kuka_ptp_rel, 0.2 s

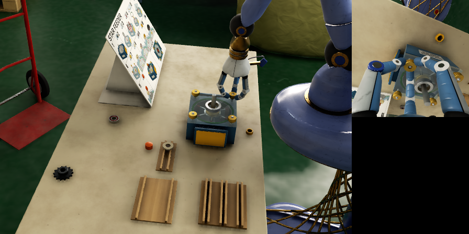R joints 13 20 13 138 -11 24 -82, 364 -7 100, -1 0 -100, -1 100 0, 20, tips 0 -19 145, 16 8 144, -16 9 145. Torso joints 589. Base. Camera 187 1270 980, 22 -76 -61, -95 -31 4

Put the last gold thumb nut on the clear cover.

PTP_REL {A1 -7.95, A2 -0.20, A3 -8.70, A4 -0.13, A5 7.46, A6 -0.16, A7 18.44}
GRIP(5.3)
SET_torso({t1 0.9})
